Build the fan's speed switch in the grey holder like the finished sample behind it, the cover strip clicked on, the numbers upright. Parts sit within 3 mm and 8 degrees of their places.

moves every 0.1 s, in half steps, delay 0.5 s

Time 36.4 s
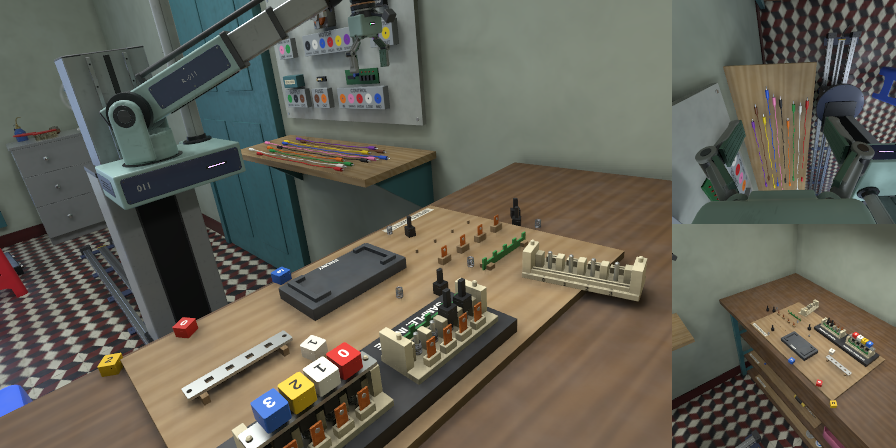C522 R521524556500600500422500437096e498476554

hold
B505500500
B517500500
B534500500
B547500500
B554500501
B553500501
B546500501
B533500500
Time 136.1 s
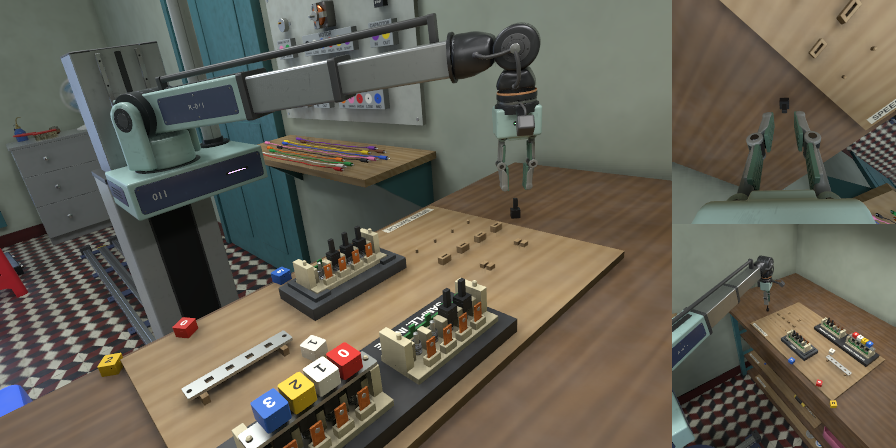C522 R573573440500600500402500518026e550517450

R500504500
R500500500500500500474
hold
hold
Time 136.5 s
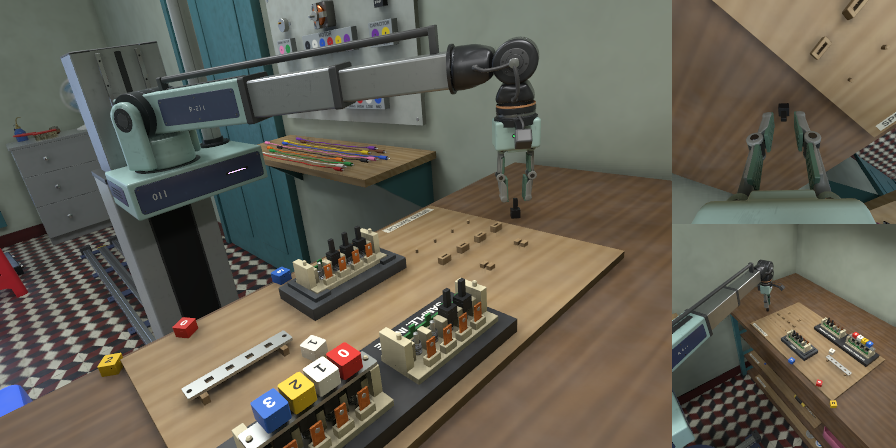C522 R573579440500600500402500519026e550522450

hold
hold
hold
hold
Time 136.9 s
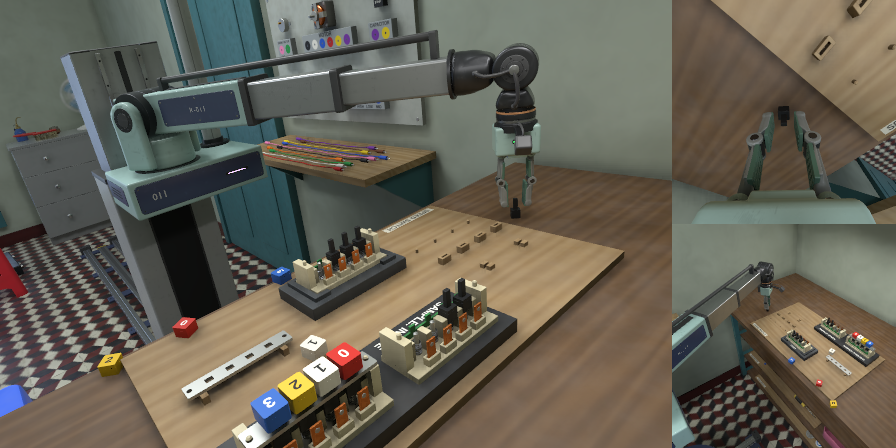C522 R573580440500600500402500519025e550524450

hold
R486468492500492500500
R466440479500486500500
R435428463500478500500
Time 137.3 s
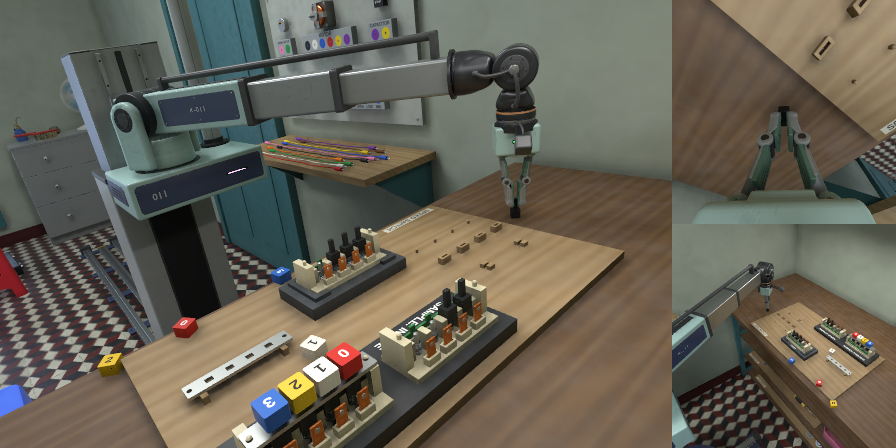C522 R573580440500600500402500520007e550524450

R411438448502474500500
R393454440502472500500
R385464434500470500500
R383470432500468500500
R383472432500468500500
R383472432500466500500
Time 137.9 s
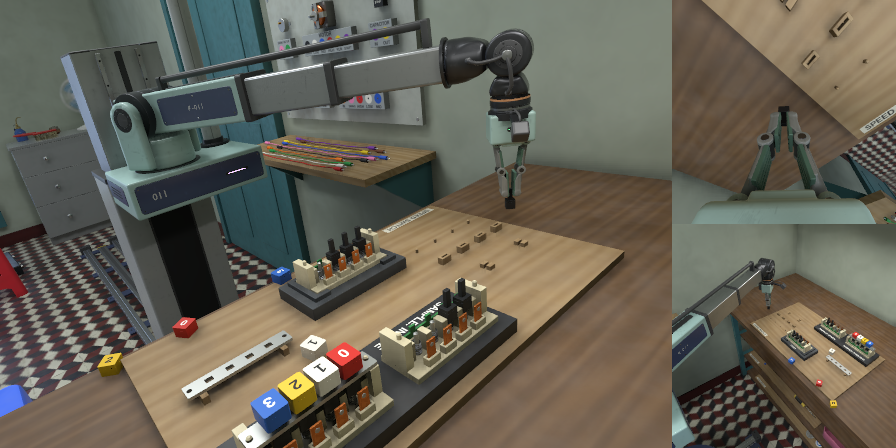C522 R568573437500600500401500513007e546517448

R383472434498466500500
R383470432498466502500
R383470432498466502500
R383472432500466502500
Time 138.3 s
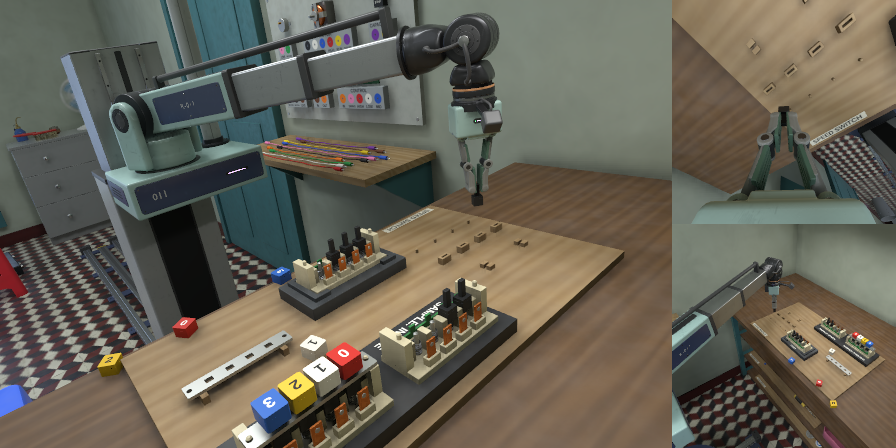C522 R550566427501600500400501496007e528511439

R383472432500466500500
R383470432500468500500
R383470432500468500500
R383474434500470502500
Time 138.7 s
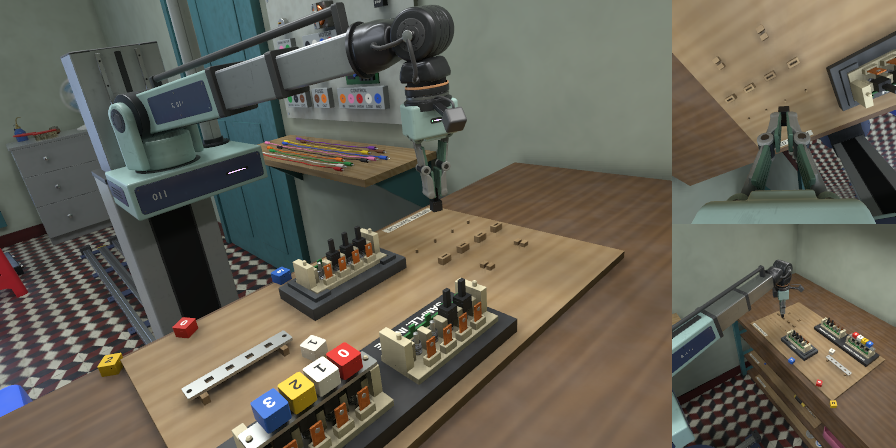C522 R528560414501600500404501474007e505506428

R385484434498472502500
R399512442498474502500
R421542454500478502500
R453558473500484500500
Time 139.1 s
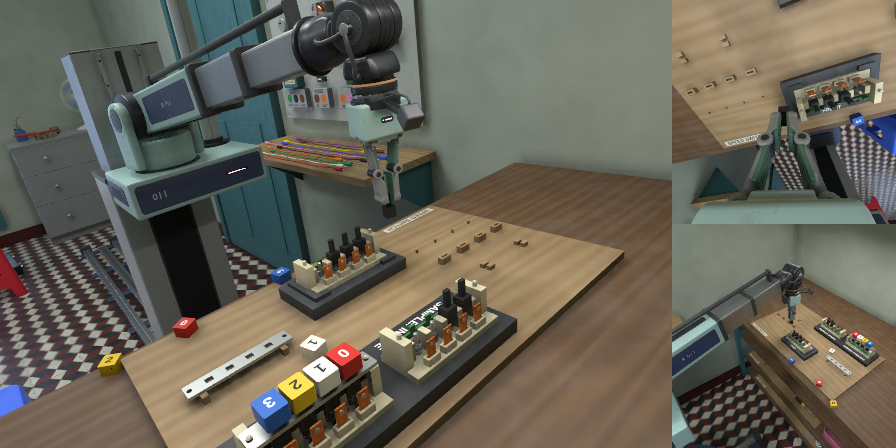C522 R508555402501600500411501455007e488502418

R478558488
R494540496
R500520500
hold
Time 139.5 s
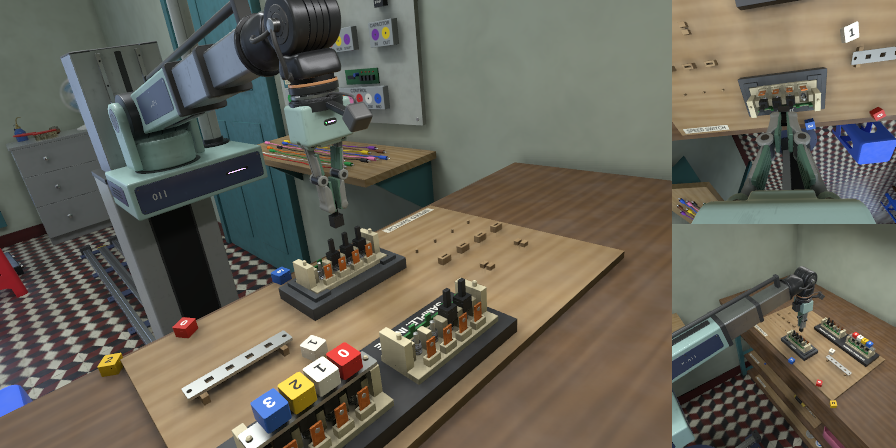C522 R489554392500600500419500441007e472502410

hold
hold
R500500500
R500504500
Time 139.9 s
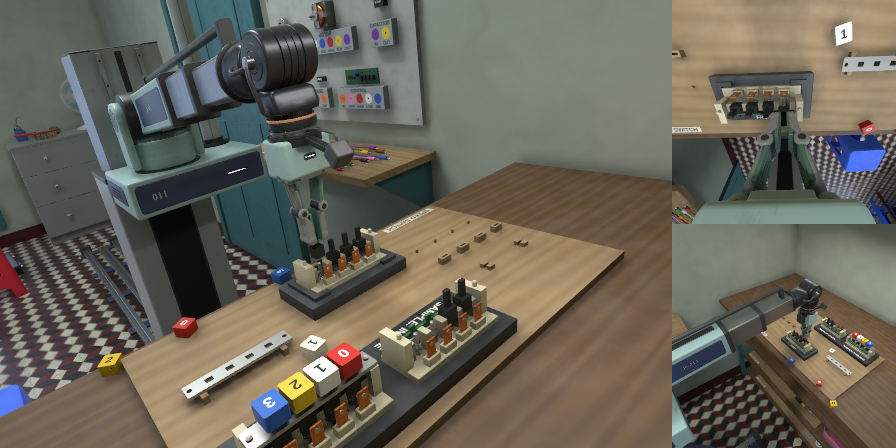C522 R485563389501600500422501437007e470509409

R498508500
R498510500
R498512500
R500512500
R500514500
R500512500
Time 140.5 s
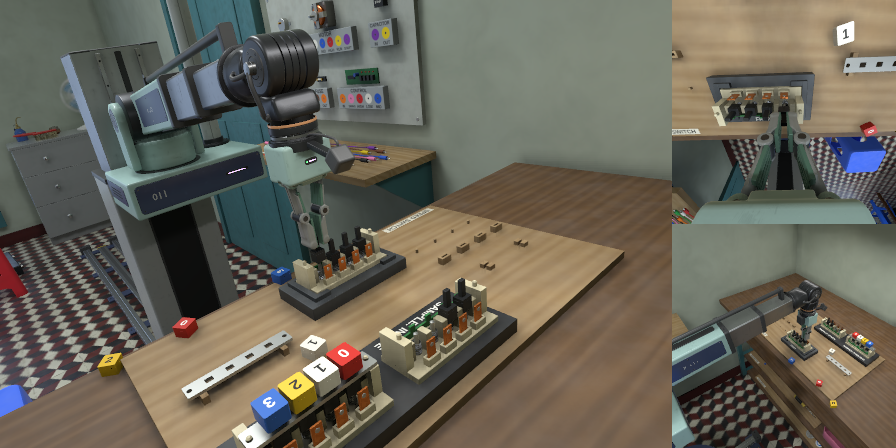C522 R485563389500600500422500437007e470510409

R500512500
hold
hold
hold
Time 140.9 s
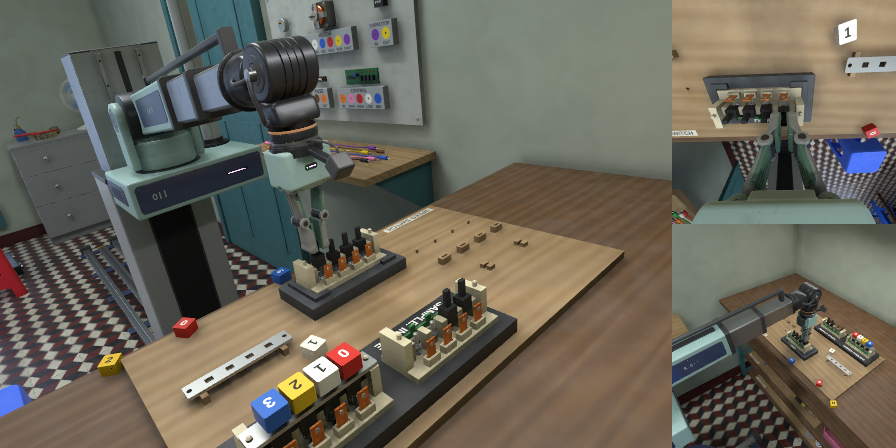C522 R485565389500600500422501437007e470511409

hold
R500504500500500502510
R500504500500500502506
hold
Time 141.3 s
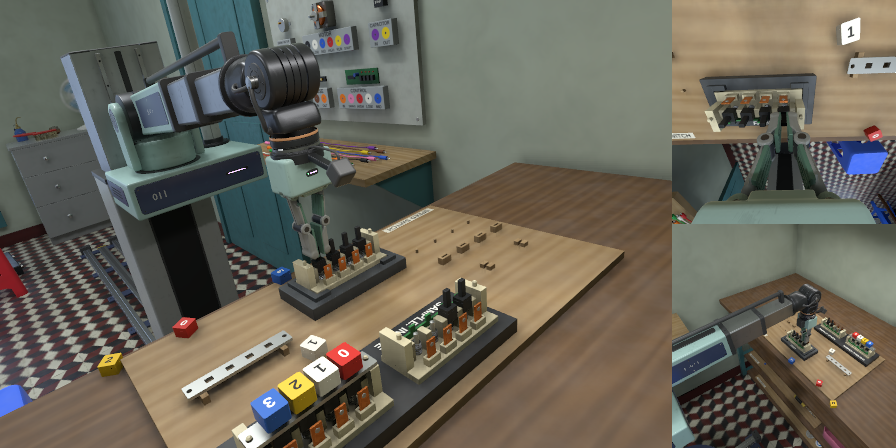C522 R485567389500600500422500437007e470512409

hold
R500496502
R500480500
R498462496500496500525
R483458472500470500500
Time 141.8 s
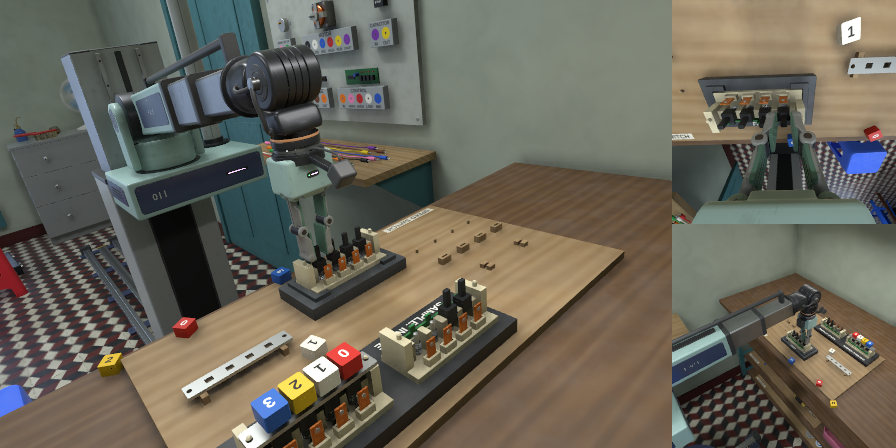C522 R485568389500600500422500437017e470513409

R465466445500442500500
R452486425500418500500
R448506417500408500500
R448518419500406500500
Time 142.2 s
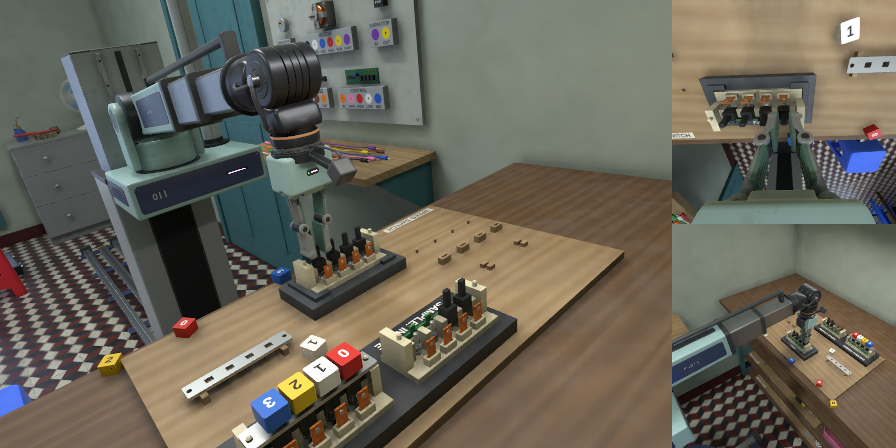C522 R485565389500600500423500437013e470511409

R450524419500404500500
R450524421500404500500
R450524421500404500500
R450530421500404500500
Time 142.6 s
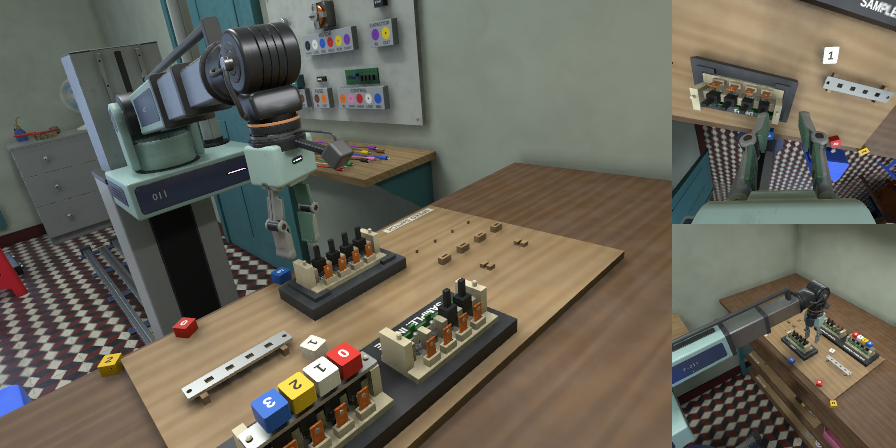C522 R478561379500600500453500412038e465507399

R450538423498406500500
R459550437498416500500
R471556453498430500500
R485542474500454500500
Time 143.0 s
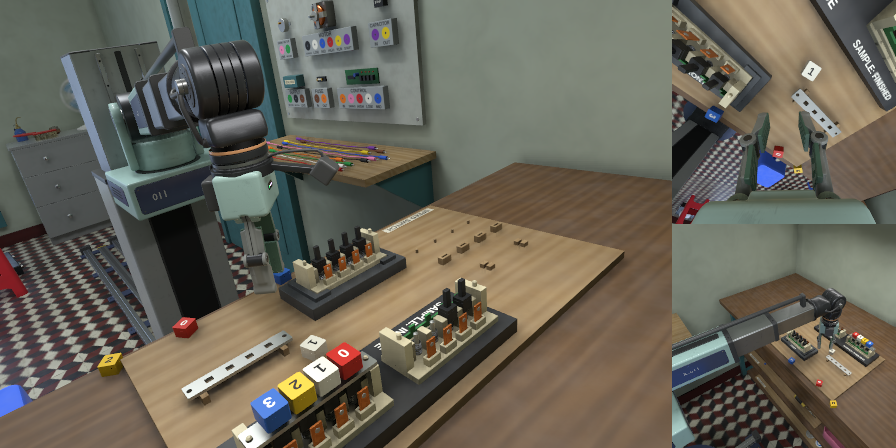C522 R469565365500600501507501400038e458511387

R492524488
hold
hold
hold
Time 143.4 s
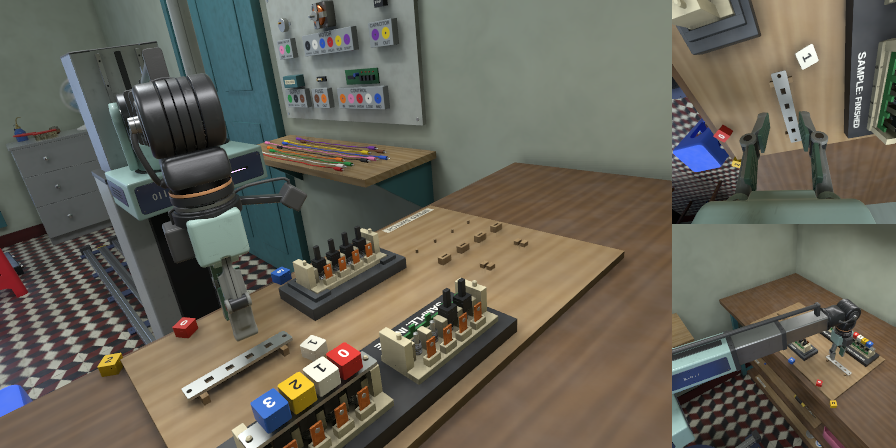C522 R463571355500600500550500413038e452515378

R500512502
R500524502
R500534502
R502532500
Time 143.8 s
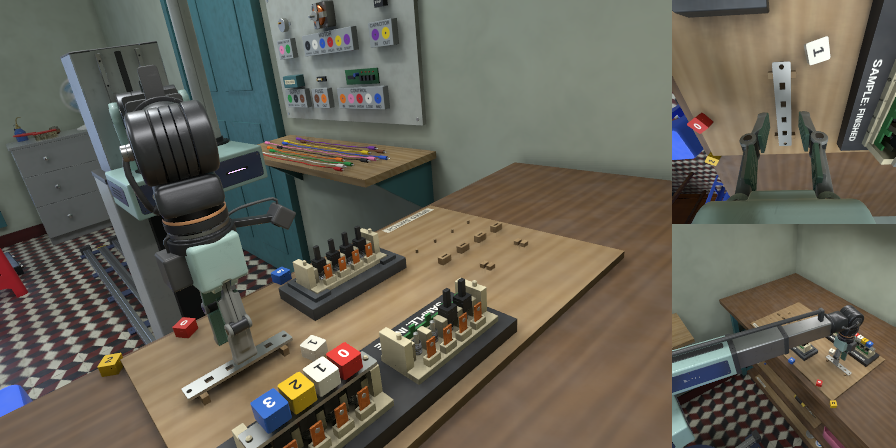C522 R461576352500600500563500422038e451520375

R500522500
hold
hold
R500500500500500500474
hold
